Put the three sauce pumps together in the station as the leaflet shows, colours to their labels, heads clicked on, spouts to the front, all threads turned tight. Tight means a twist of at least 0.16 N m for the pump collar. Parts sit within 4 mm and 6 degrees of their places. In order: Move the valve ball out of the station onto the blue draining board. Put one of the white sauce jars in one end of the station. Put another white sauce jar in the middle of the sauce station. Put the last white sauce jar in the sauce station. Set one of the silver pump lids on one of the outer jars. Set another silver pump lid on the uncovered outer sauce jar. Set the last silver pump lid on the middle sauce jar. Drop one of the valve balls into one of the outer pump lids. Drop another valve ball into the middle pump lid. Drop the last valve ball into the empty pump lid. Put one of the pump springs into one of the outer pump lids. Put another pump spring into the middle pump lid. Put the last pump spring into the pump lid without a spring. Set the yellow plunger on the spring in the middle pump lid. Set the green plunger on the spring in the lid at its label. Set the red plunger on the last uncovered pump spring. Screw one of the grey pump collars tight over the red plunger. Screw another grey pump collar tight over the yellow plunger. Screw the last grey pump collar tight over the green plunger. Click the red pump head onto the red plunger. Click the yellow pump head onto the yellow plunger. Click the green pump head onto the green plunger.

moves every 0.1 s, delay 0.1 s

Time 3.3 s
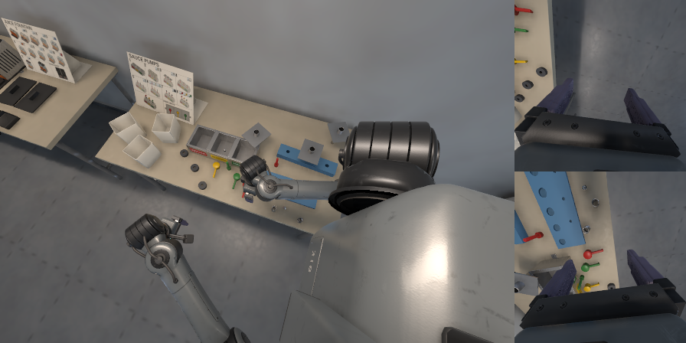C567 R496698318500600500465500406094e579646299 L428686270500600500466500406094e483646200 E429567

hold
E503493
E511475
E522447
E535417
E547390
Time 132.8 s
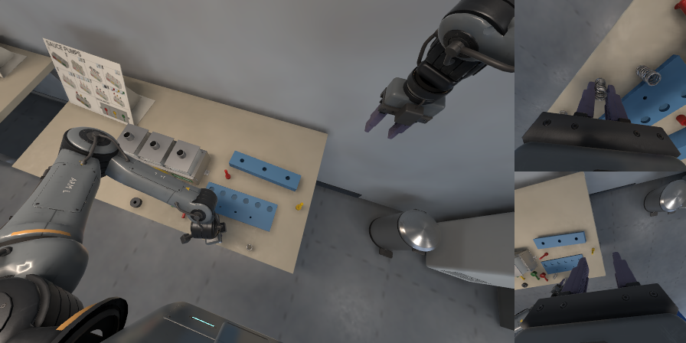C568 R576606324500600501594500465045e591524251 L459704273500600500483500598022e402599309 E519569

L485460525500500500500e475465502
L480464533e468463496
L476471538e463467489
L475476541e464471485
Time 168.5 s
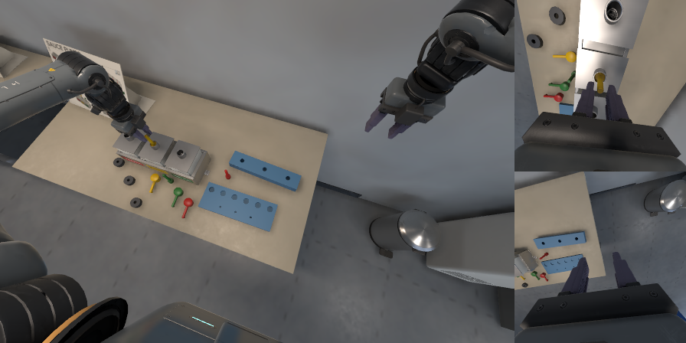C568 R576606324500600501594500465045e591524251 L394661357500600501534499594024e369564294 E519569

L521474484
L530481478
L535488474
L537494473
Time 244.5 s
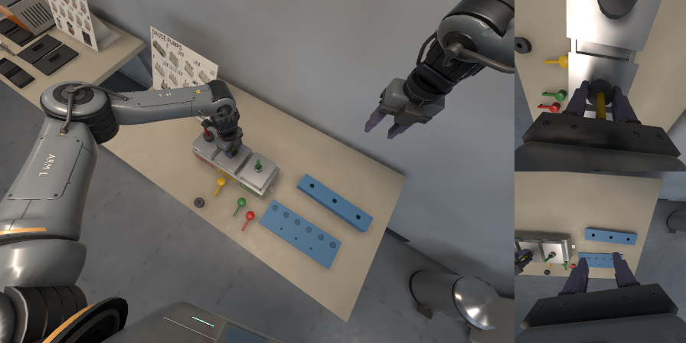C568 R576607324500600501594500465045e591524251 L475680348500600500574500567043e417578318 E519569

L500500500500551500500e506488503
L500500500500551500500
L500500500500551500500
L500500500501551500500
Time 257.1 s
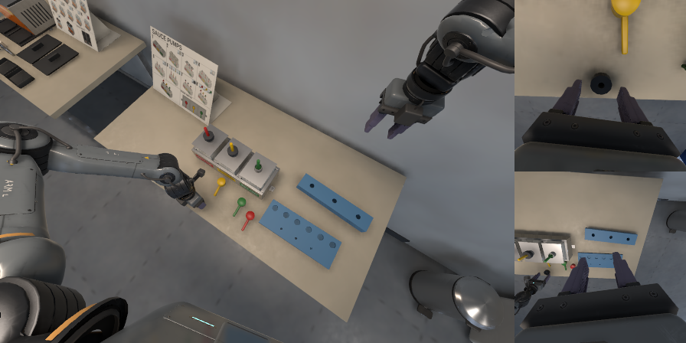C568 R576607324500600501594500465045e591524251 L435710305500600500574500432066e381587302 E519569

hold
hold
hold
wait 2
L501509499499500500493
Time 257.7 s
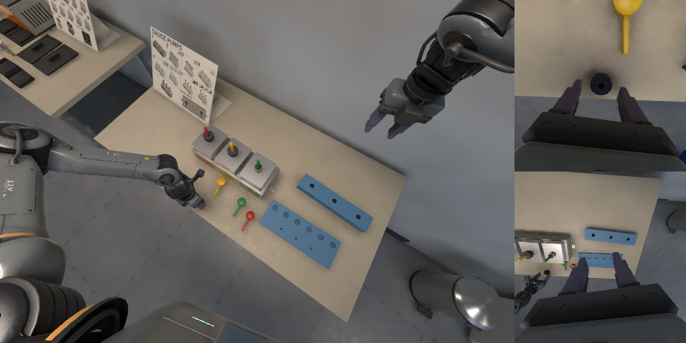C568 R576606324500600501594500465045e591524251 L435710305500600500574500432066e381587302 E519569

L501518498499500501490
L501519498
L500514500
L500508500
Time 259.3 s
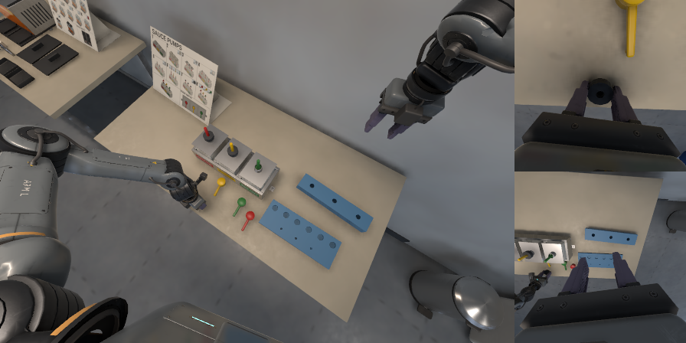C568 R576606324500600501594500465045e591524251 L436716304500600500576500435043e385591303 E519569

L513470507500477500500
L521469509500469500500
L526470510500465500500
L529472512500464500500e514494511
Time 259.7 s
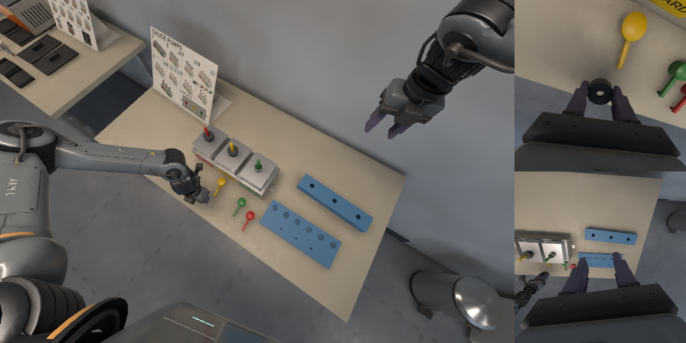C568 R576607324500600501594500465045e591524251 L444702308500600500596500473043e385587304 E519569

L529473513500464500500e517493513
L529473513500464500500
L529473512499463500500
L529473512500463500500
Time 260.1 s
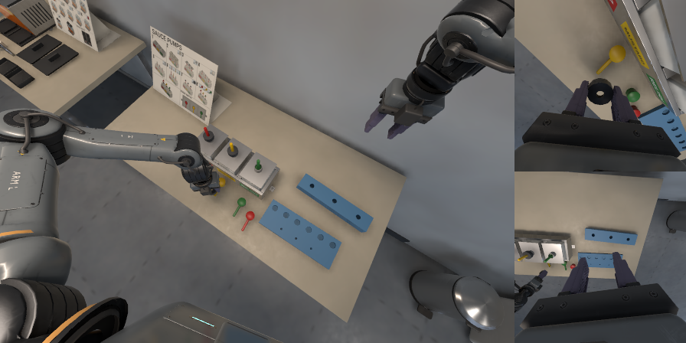C568 R576606324500600501594500465045e591524251 L457690313500600500596500528043e392585309 E519569

L529473513500464500500
L530473513500464500500
L530473513500463500500e526487513
L530473512500463500500e528478514
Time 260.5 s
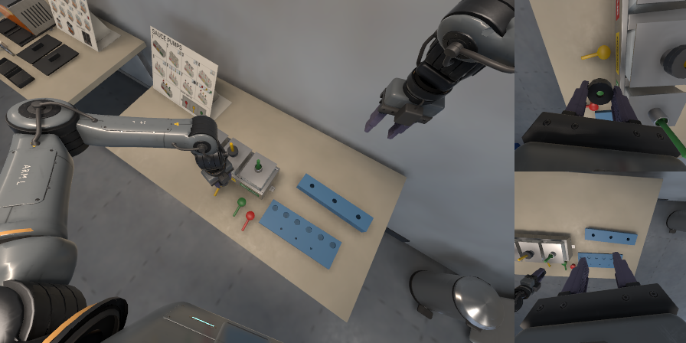C568 R576607324500600501594500465045e591524251 L470678319501600500567499575043e402582314 E519569

L529473513500464500500e529472513
L528473513499464500500e530472511
L529473513499464500500e530472509
Re500501501 L529473512500464500500e529474506
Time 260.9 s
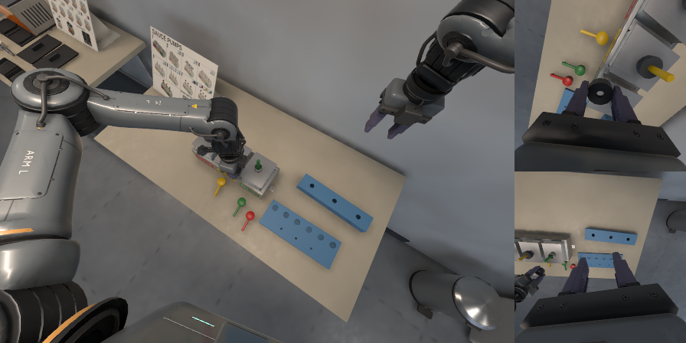C568 R576606324500600501594500465045e591524251 L483666324500600500518500598043e415569319 E519569

L529473512500464500500e528472504
L530474513500464500500e530470502
L529477513500465500500e530474500
L528480512500467500500e527481499
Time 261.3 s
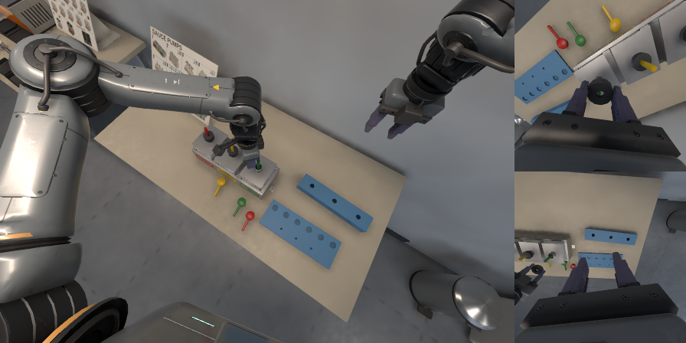C568 R576607324500600501594500465045e591524251 L496655330500600500464500593043e429558320 E519569

L522489509500475500500e522492499
L515497506500483500500e513501500
L506501503500491500500e506503500
hold
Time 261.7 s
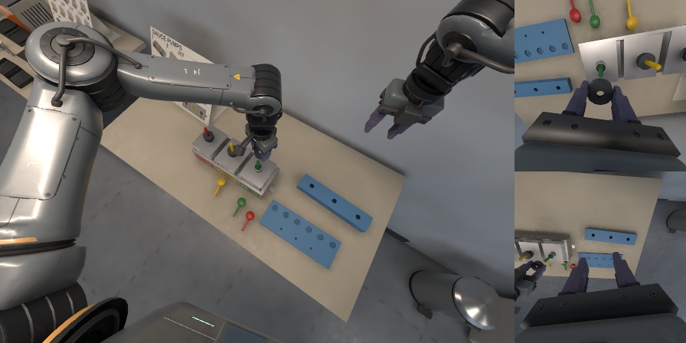C568 R576607324500600501594500465045e591524251 L503652332500600500439500580043e436556319 E519569

L500500500
hold
hold
hold
hold
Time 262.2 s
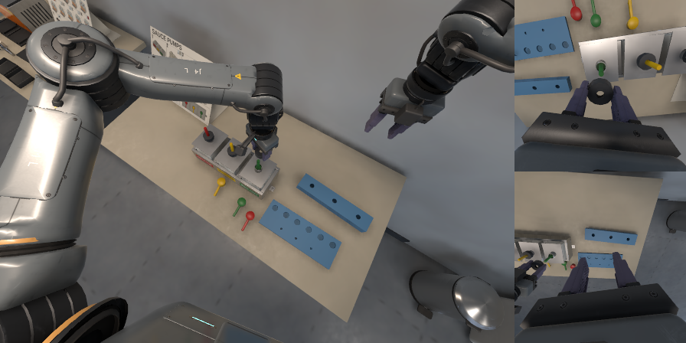C568 R576606324500600501594500465045e591524251 L503652332500600500439500580043e436556319 E519569

L495510496
L491519493
L493523494
L499522498
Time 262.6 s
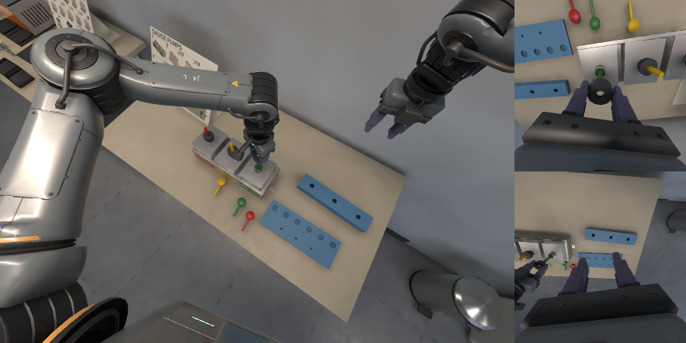C568 R575606324500600501594500465045e592524251 L501658330500600500440500580043e434560320 E519569

L501517500
L500513500
L500516501
L501521501e506510500
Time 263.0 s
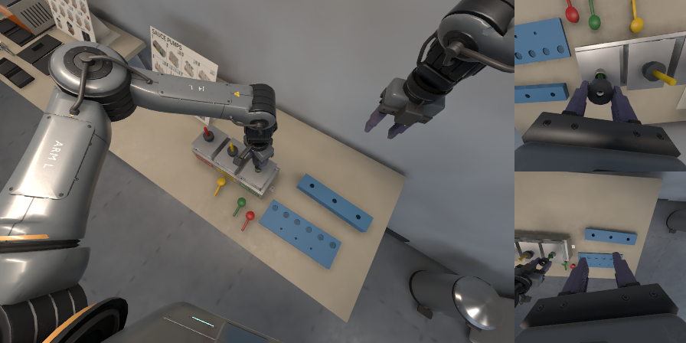C568 R576606324500600501594500465045e591524251 L501666330500600500440500580043e436564320 E519569

L501525500e506513500
L500526501e506513500
L500522500e505513500
L500515500e501510499
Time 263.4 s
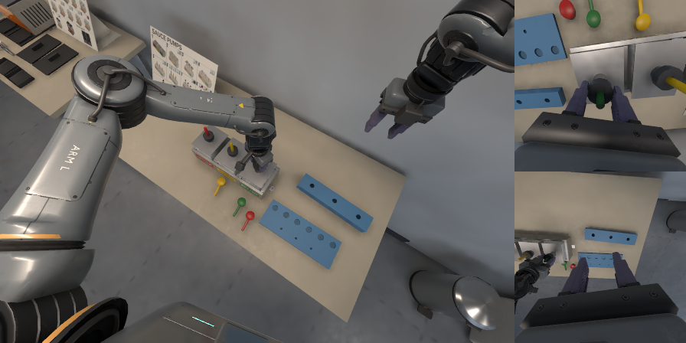C568 R576606324500600501594500465045e591524251 L501676331500600500440500580043e438570320 E519569

L500508500e501506500
Le501502500
hold
hold
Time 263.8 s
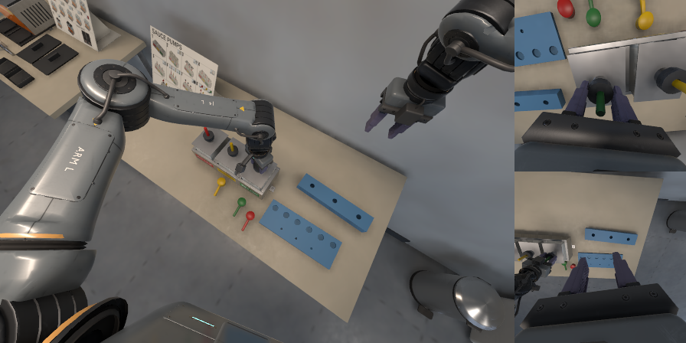C568 R576606324500600501594500465045e591524251 L501677330500600500440500580043e438570320 E519569

L500504501500522500500
L500504501500546500500e508490500
L500504501500555500500e510485500
L500504501500555500500e510486499
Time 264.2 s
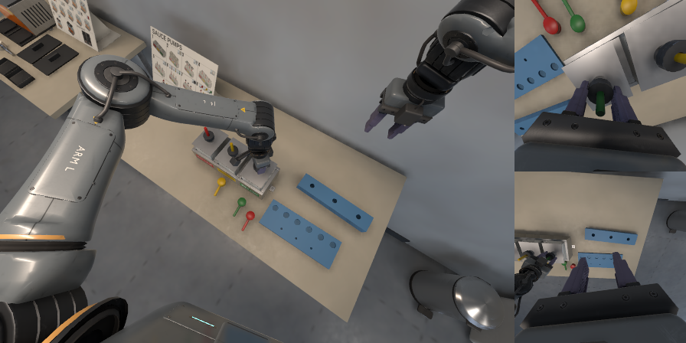C568 R576607324500600501594500465045e592524251 L501678331500600500490500599043e441567320 E519569

L499504500501555500500e507489499
L499504500501555500500e505495499
L499504500500555500500e501501500
L499504500501555500500e501499500
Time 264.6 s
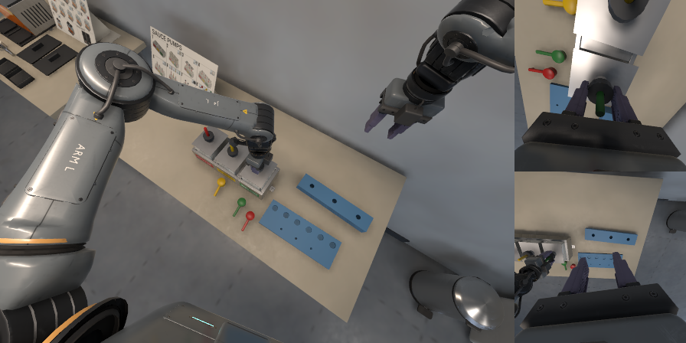C568 R576607324500600501594500465045e591524251 L501678331500600499567500574043e443563319 E519569

L499504500501555500500e501501500
L499504500501556500500e497504501
L499504500501556500500e500503500
L499504500500555500500e501501500
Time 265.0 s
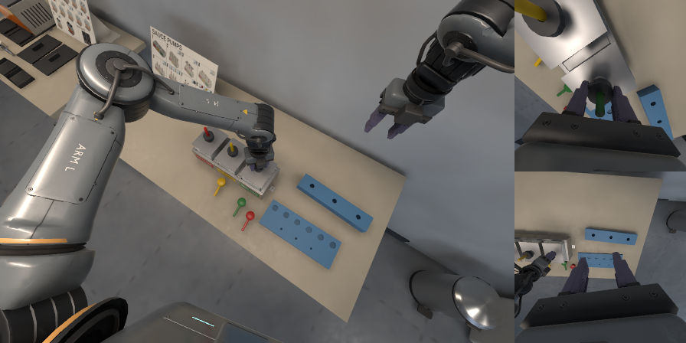C568 R576607324500600501594500465045e591524251 L501678331500600500600500500043e443563319 E519569

L499504500500555500500e500504500
L499504500501556500500e501500500
L499504500500556499500e499502500
L499504500500555500500e497505501
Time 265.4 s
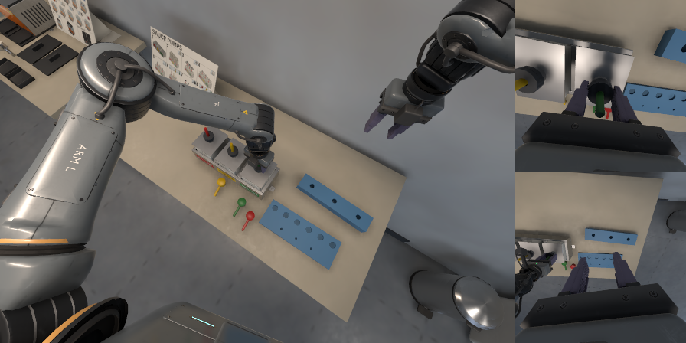C568 R576607324500600501594500465045e591524251 L501678331500600500567500426043e443563319 E519569

L499504500500555500500e501501500
L499504500500556500500e501500500
L499504500500556500500e501501500
L499504500500555500500e501501500
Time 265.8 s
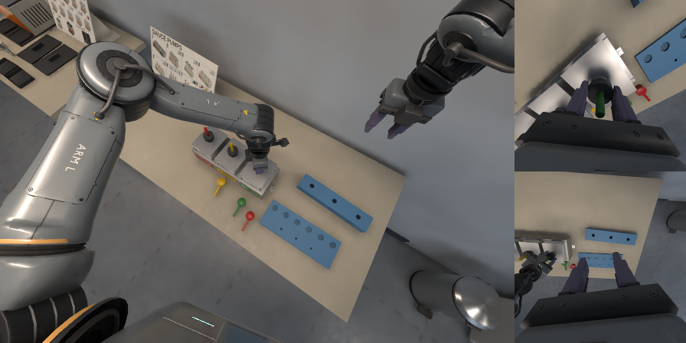C568 R576607324500600501594500465045e591524251 L501678331500600500490500401043e444563319 E519569

L499504499500555500500e497504501
L500504499500556500500e501501500
L500504499500556500500
L499504499500552500500
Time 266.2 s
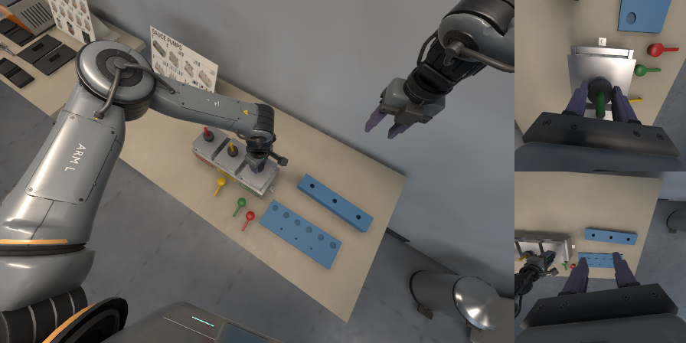C568 R576606324500600501594500465045e591524251 L501678331500600500419500441043e445561319 E519569

L499504499500532500500
L499503499500511500500
hold
L499503499500501500500
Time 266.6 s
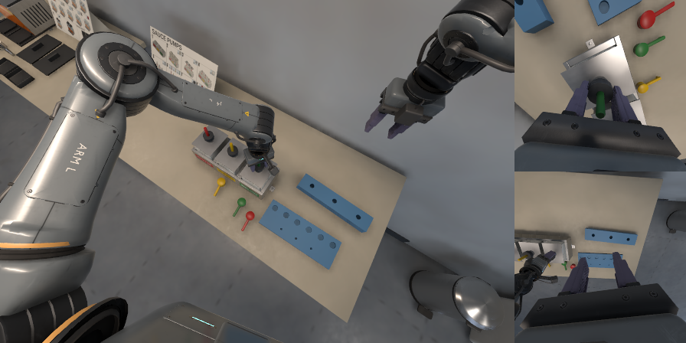C568 R576606324500600501594500465045e591524251 L501678331500600500406500466043e446559318 E519569

hold
hold
L499503499500500500510
L499503499500500500508
hold
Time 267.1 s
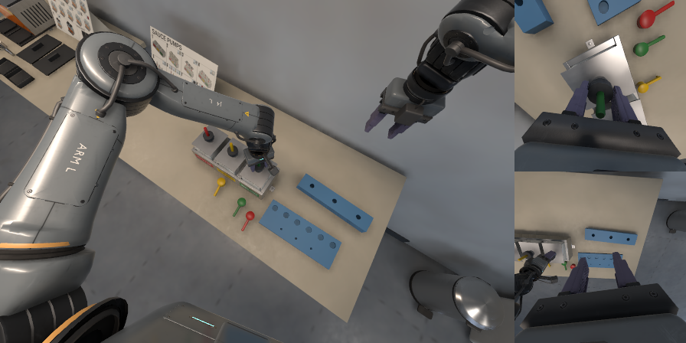C568 R576606324500600501594500465045e591524251 L501678331500600500406500466046e446559318 E519569

hold
L501500500500496500500
L501500501500477500500
L500500500500456500500
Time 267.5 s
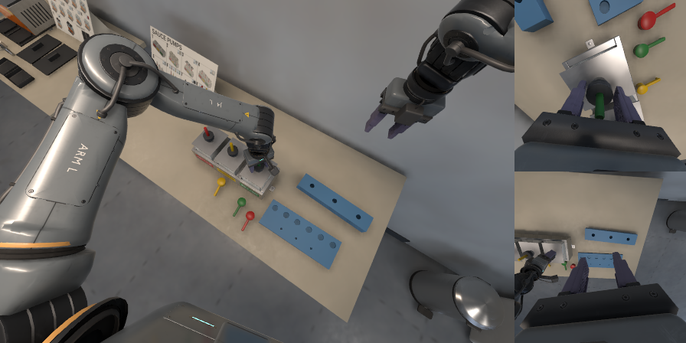C568 R576606324500600501594500465045e591524251 L501679331500600500412500452051e446561319 E519569

L499500500500447500500
L499500500500445500500
L500500500500446500500
L500500500500446500500
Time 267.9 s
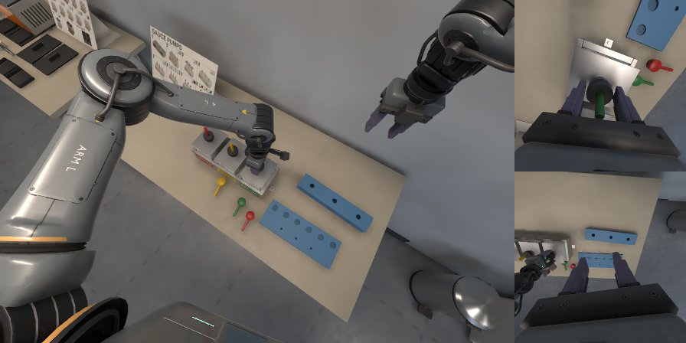C568 R576606324500600501594500465045e591524251 L501679331500600500475500403051e441568320 E519569

L500501500500445500500
L500501500500445500500e494513500
L500500500500445500500
L501500500500445500500
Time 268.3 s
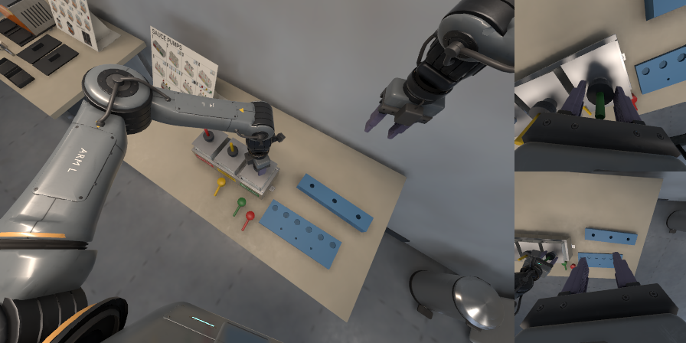C568 R576607324500600501594500465045e591524251 L501679331500600500555500417051e437574320 E519569

L500501500500446500500
L500500500500446500500
L500500500500445500500
L500500500500445500500e498509499
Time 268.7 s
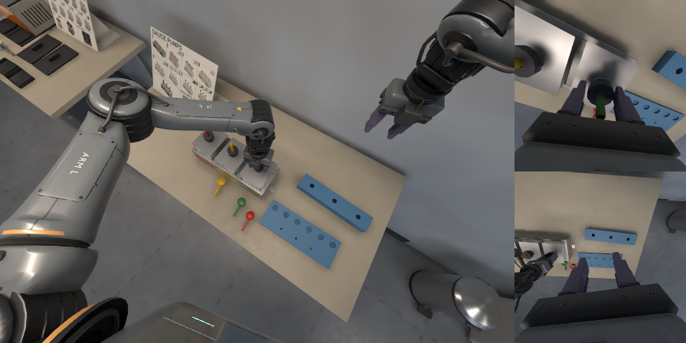C568 R576607324500600501594500465045e592524251 L501679331500600500599500486051e435581319 E519569

L500500499500446500500
L500500500500446500500e499506499
L500501500499445500500e499504499
L500500500500445500500e500499500
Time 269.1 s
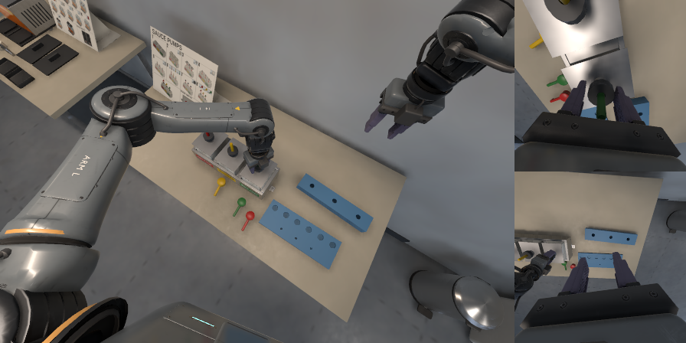C568 R576607324500600501594500465045e591524251 L501679331500600500577500564051e434584319 E519569

L500500500500445500500e499500500
L500500500500446500500e501502500
L500500500499446500500e501500500
L500500500500445500500e500500500
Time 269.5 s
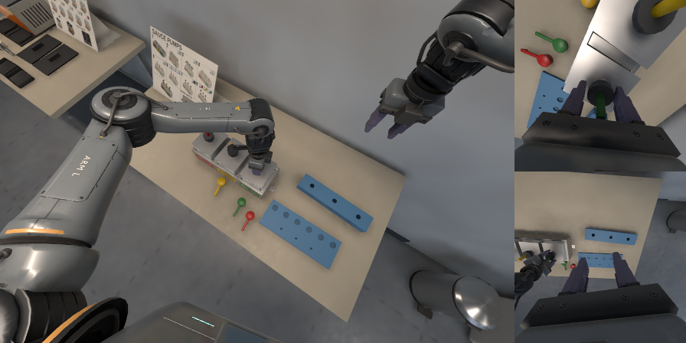C568 R576606324500600501594500465045e591524251 L501679331500600500505500600051e434583319 E519569

L500500500500445500500e500499500
L500500499499449500500
L500500500500468500500
L500501500
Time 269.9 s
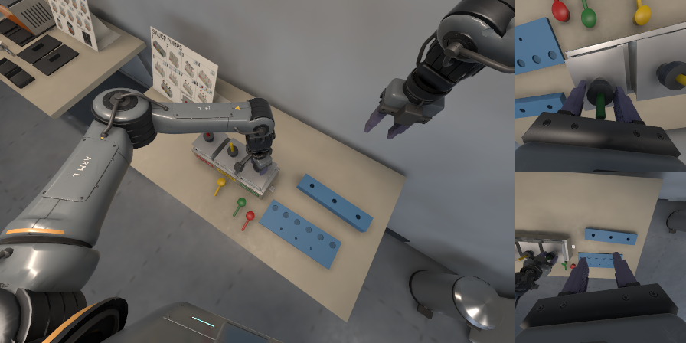C568 R576607324500600501594500465045e591524251 L501680331500600500440500580051e434585318 E519569

L500500500500499500500
L500499501500500500486
hold
L500500500
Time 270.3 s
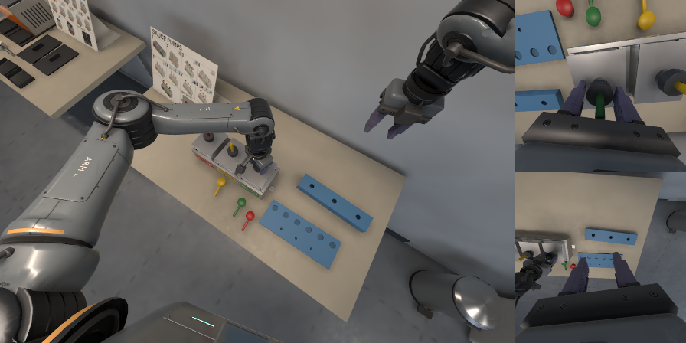C568 R576607324500600501594500465045e592524251 L501679331500600500439500579051e434585318 E519569

hold
hold
hold
L500500500500504500500
